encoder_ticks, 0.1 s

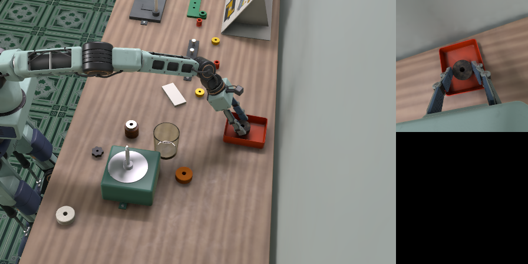R joints 11 68 37 54 -63 40 -134, 847 34 945, 56 -8 -83, -15 -99 0, 56. Torso joints 400. Base. Camera 617 -1240 2388, 4 65 -76, 100 2 7
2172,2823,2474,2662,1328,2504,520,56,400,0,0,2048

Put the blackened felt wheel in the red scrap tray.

2169,2832,2465,2663,1323,2492,529,47,400,0,0,2048
